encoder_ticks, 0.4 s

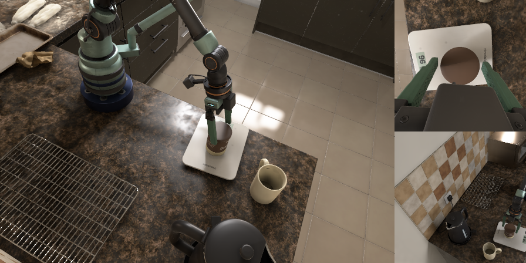R joints -41 20 114 33 0, 334 288 1025, 18 16 -97, 65 -76 0, 80. Camera 736 20 1628, -55 26 -80, 32 94 9
1584,2270,3342,2424,2051,80

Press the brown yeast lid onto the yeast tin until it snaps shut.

1584,2147,3373,2494,2050,80
